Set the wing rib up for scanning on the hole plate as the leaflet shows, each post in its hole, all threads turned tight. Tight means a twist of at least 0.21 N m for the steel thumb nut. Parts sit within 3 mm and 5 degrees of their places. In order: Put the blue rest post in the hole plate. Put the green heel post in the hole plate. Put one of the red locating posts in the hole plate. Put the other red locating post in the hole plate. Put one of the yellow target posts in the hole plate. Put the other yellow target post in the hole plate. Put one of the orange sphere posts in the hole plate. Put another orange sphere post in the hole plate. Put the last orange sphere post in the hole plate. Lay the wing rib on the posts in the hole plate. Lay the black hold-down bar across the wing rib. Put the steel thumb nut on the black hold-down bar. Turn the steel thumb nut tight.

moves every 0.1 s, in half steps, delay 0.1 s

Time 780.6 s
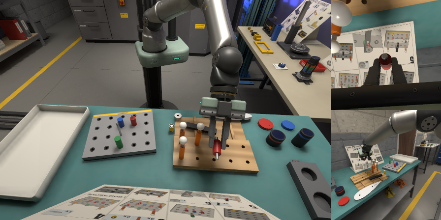C544 R533597315484571432597500477020e536530440

R378488560499564502500
R380502561501564503500
R381512563501562503500
R383526564499562502500
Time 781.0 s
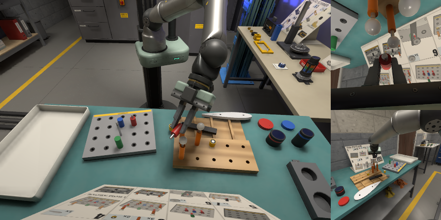C544 R507595328455571446576500436020e543531446

R388538561499560502500
R398556556502556501500
R410574551502548501500e500564468
R438590537499534502500
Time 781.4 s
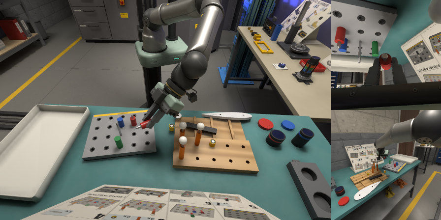C544 R486602339438571467547500411020e545539443

R466596521499518502500
R485580508500508500500
R495556503
R502534501
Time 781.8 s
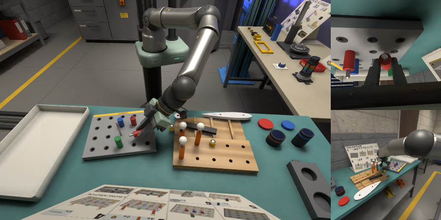C544 R476623344433571479530500405020e546553438

R502520501
R501510498
R500506500
hold
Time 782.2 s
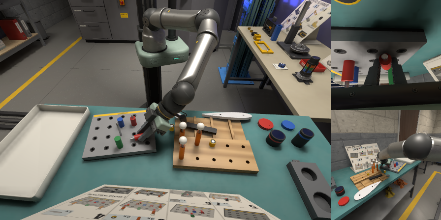C544 R477627344433571478531500405020e545556437

hold
R500502500502500501518
hold
hold
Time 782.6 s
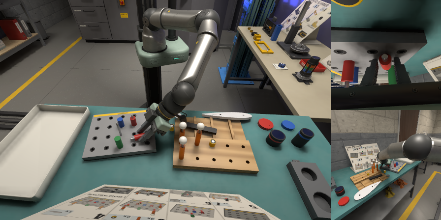C544 R477627344432570479531501405038e546556437

hold
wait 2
R500498500504500487500
R500496500509500471500
R496492501512502456500
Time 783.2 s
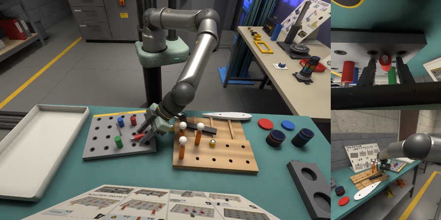C544 R477627344435573480531501405038e544554436

R498490499516502444500
R500486500519500439500
R503484499521500435500
R503482499519500433500e375472465
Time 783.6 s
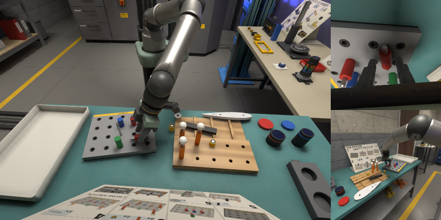C544 R476625344467594490530501405038e524537429

R501480498519500433500
R502480501519500435500
R500478500521500435500
R500478500520500437500
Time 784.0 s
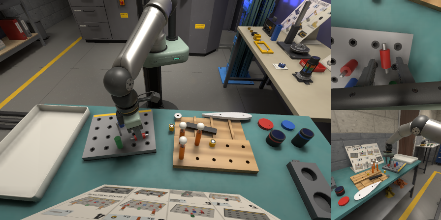C544 R477621344515599505530500405038e497534422

R498482499516500442500
R499488502513500454500
R500494500510500468500
R500500500505500483500
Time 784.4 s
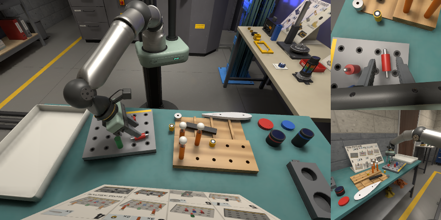C544 R477617344553583517530500405038e475546417

hold
R501500503501500498500
hold
R500504500
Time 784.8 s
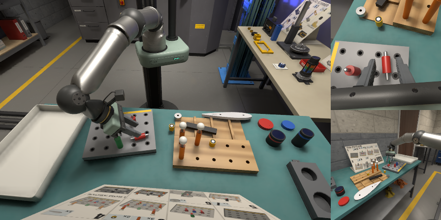C544 R477617344559579519530500405038e471550416

R498522499
R498540499
R498544499
R500538500
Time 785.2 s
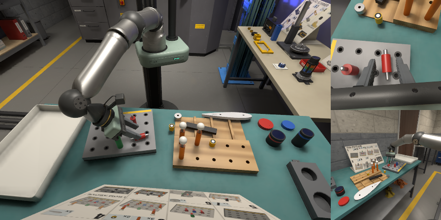C544 R476620344559578519530500405038e471552416

R500528500
R501530503
hold
R504528501
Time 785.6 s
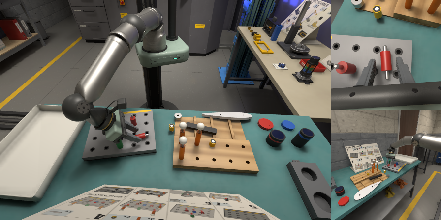C544 R476624344557580519530501405038e471554415

hold
hold
R502492501499500496500
R500462500500494500500
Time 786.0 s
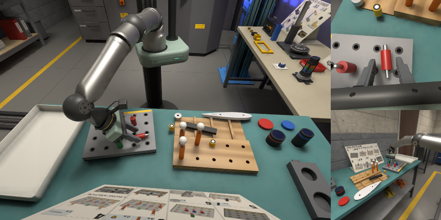C544 R476625344555581519530502405038e472555415

R499456504496474505500
R494478506493456510500
R496498505493452510500
R496498507493456510500
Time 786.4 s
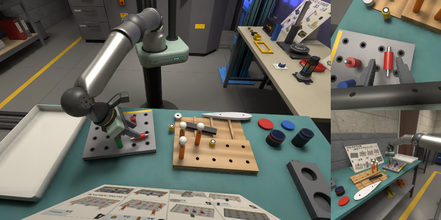C544 R475619345549584525542502410038e472555415

R496500507493458510500
R496500505491458510500
R496500501489456509500
R495498496489456509500
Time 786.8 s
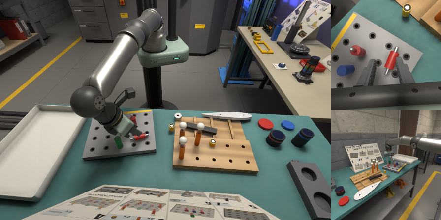C544 R474619346530589534573502432038e475558414

R495500494489456509500
R495500496487456507500
R495498496484450505500e552454508
R495500496482442505500
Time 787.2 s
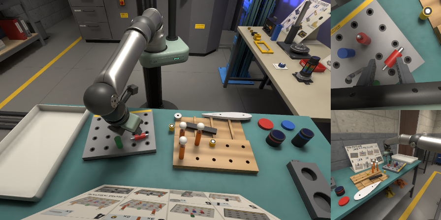C544 R473619345513594533592501460038e481554415

R497498497480438504500
R497498497479436502500
R499498496479436500500
R502498494480436498500
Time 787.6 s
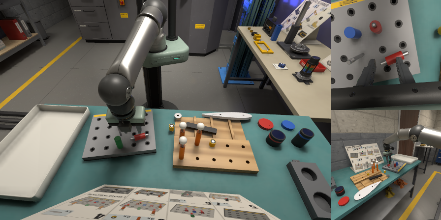C544 R472618345499598521600500505038e493541418

R502498494479436493500
R504496495480436491500
R502498494482436490500
R504498495483436488500
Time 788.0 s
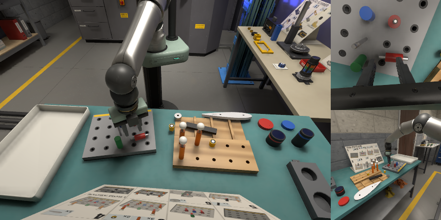C544 R472618344497600506589500546038e495529424

R505498497486436485500e469472513
R507496498488436484500
R507498498489436482500
R506496500491436481500
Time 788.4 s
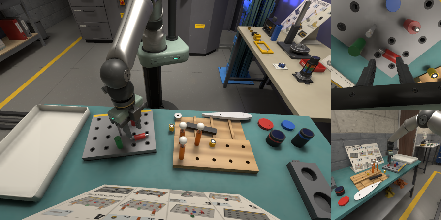C544 R474618343509599495552500586038e488523426

R508498502494436479500
R508500502497436478500
R505498506500440479500
R505498506502444482500
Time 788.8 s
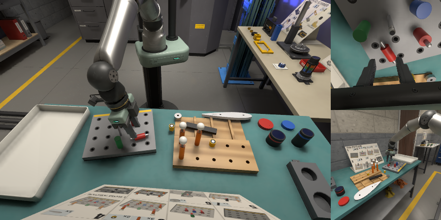C544 R475617343526597499505500600038e477525426

R505500504502456486500
R501502503501470490500
R501502503502486494500
R499500502501496498500
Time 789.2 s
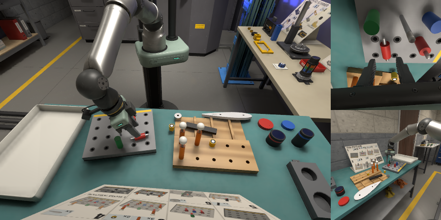C544 R476617344535593510471500596038e471533422

hold
R500500500
R500504500
R502520501
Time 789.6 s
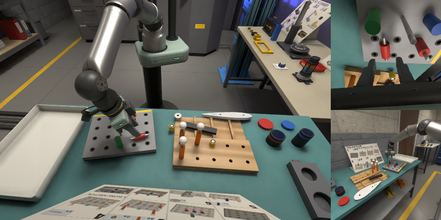C544 R476617344535593511470500595038e470534422

R502534501e507516492
R503538499
R500534500
R500526500
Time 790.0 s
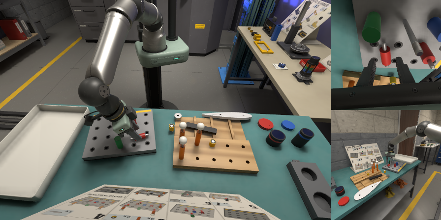C544 R476623344535593511470500595038e471536421

R500516500
R500508500
hold
hold
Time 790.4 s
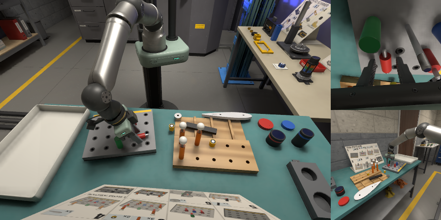C544 R476627344535593511470500595038e471538420

hold
R500500500500500500462
hold
hold
hold
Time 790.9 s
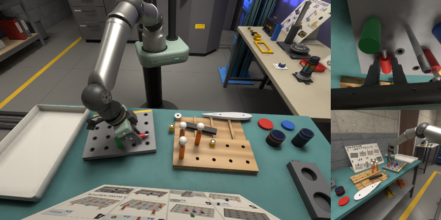C544 R476627344535593511470500595020e471538420

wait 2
R500478500
R497454501499498502500
R487426508495488515500
R472414514488476530500
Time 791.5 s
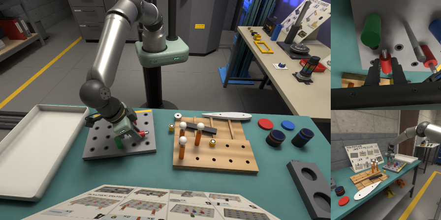C544 R476622344535593511469500595020e471536421

R462422520483468541500
R455442522477464545500
R454458519473460546500
R454466519469460545500
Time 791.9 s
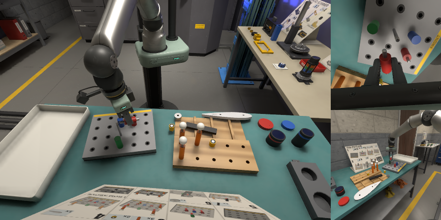C544 R468607348507600503449501586020e479518430

R455476517465460544500
R457482516462460540500
R458488514459460537500
R460492515456460534500
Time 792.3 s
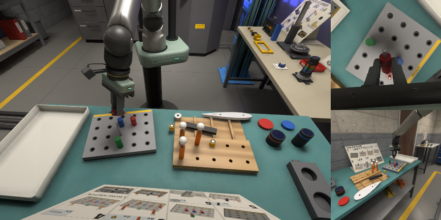C544 R460601351481596479428501569020e486502444

R464498514455460530500
R468504515452460525500
R470512516449460522500e519506493
R472520516448460517500e498526468
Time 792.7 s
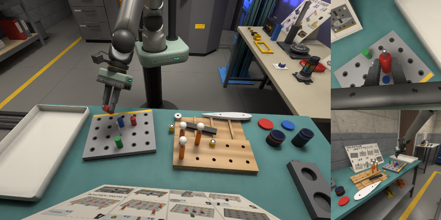C544 R450600355473573438409500541020e492495452

R470536514452464514500e480550437
R477554514457468509500e465572418
R484556510471478505500
R494548505485490501500
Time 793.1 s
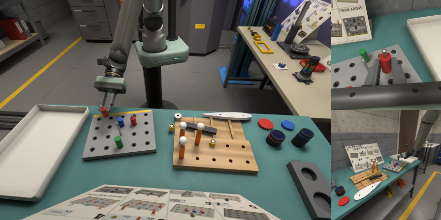C544 R445608358488544411401500514020e489505440

R499528502494496500500
hold
hold
hold
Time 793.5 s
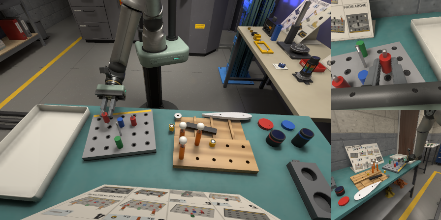C544 R444615359492538408400500509020e486513434

hold
hold
R501516498
R502532501
R502530501
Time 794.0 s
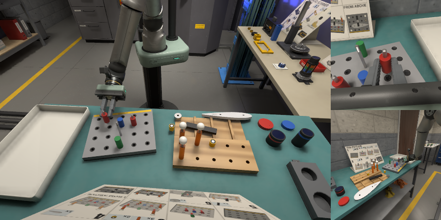C544 R444616359492538408400500509020e486514433

R500518500
R500514500
R500516500
R500518500
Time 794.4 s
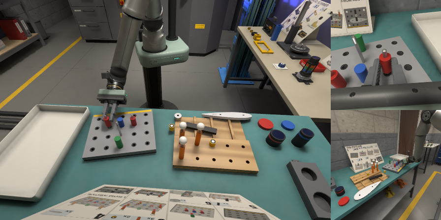C544 R444621359492538408400500509020e486518430

R501518498
R502508501
hold
R500500500
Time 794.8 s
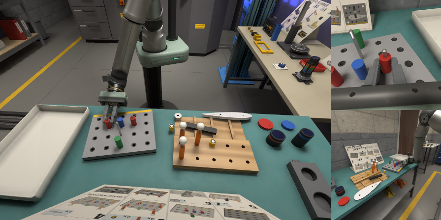C544 R444624359492538408400500509020e486521428

hold
R500500500500500500514
hold
hold
hold
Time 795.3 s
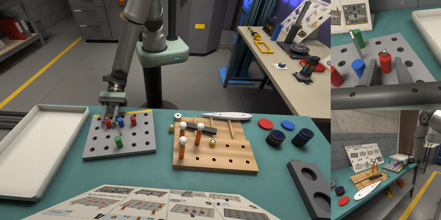C544 R444624359492538408400500509034e486521428

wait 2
R500476500500500500504
R503448499500502500500
R516426497506510500500
R530416491513522500500
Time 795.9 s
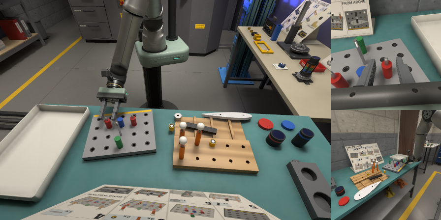C544 R445617359490538408401500510038e487516431

R550426487518534495500
R562446482525544493500
R571464483528548492500
R573474488525546489500
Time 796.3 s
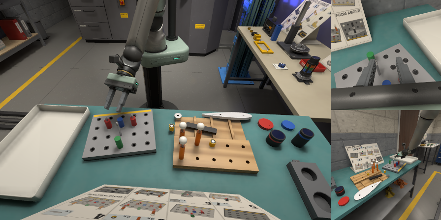C544 R456602355469552421407499536038e502501447

R574480486524546484500
R582478480523548482500e663592520
R595476478523552480500e632602508
R598476481524558478500
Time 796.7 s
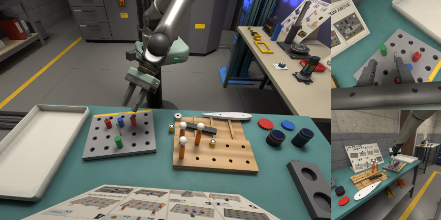C544 R473597352453570446425501566038e534511455

R598482481521560475500
R603488480517560472500
R603492480516558469500
R603494478513558466500e460546435
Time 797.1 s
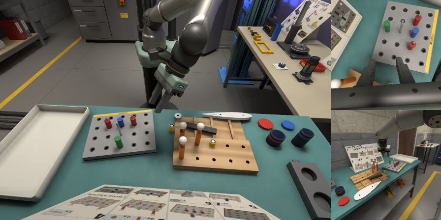C544 R495593349452585479461501592038e545528449

R604496476507560464500e451548430
R607502473503560463500
R607506473501558465500
R608512471497558463500
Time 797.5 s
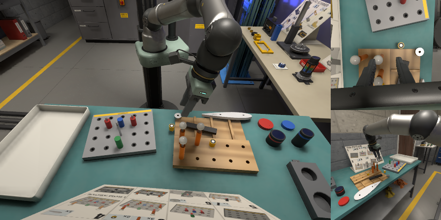C544 R519592344471596501505501600038e535537436

R608520469493558464500
R593536471491552470500
R575554475491542474500
R545576483493526483500
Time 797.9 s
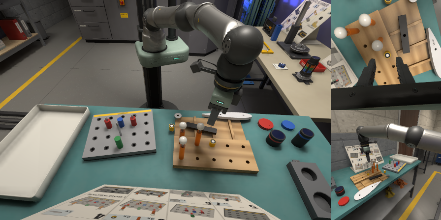C544 R538596339492600503540500592038e523547425

R518592491
R503584497
R497564497
R498536499e512518502
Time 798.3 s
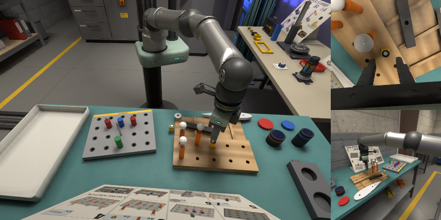C544 R544615337500600501550499586038e527553425

hold
hold
hold
R500518500500502500500
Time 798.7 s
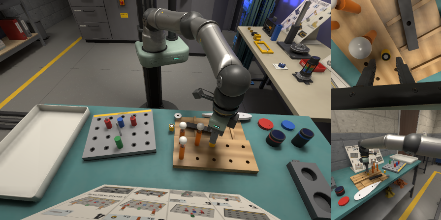C544 R544618337500600501550500586038e529555426

R500536500498502499500
R500542500
R502532501
R500524500
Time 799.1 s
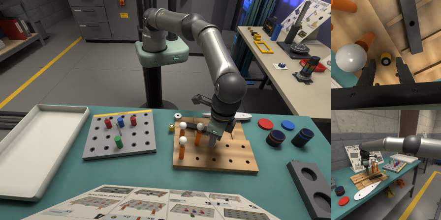C544 R544625337500600500551500586038e530557426

R500518500
hold
hold
hold
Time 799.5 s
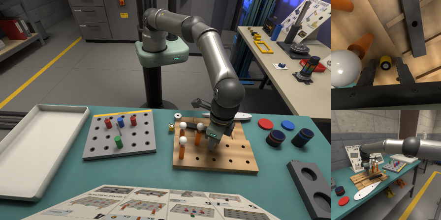C544 R544628337500600500551500586038e530559426

hold
R500500500500500500462
hold
hold
hold
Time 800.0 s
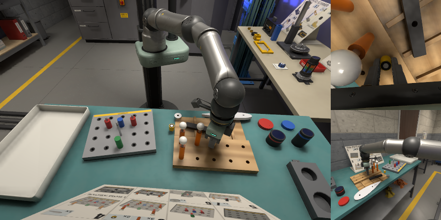C544 R544628337500600500551500586020e530559426

R500498500
R500488500
R500472500
R500452500
R500434500
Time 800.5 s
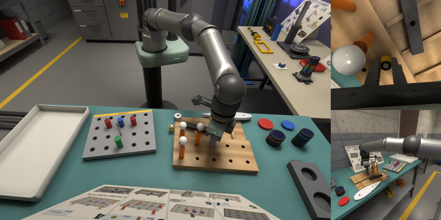C544 R544624337500600500551500586020e530557426

R498408499
R496392501
R481390507500502500500
R460402515500506500500e497442516
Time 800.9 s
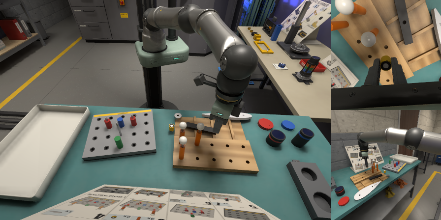C544 R544606337500600500551500586020e527550426

R431428524502510501500e511436531
R406458533502512501500e517430539
R389482538500514500500e513436538
R387500540500514500500e505450531
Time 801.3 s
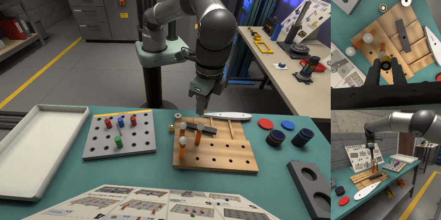C544 R526590343501600500558500582020e528535432

R387512540501514503500e498462520
R387518540501514503500e492470512
R389524538499516502500e487478507
R390528536500516500500e481484500
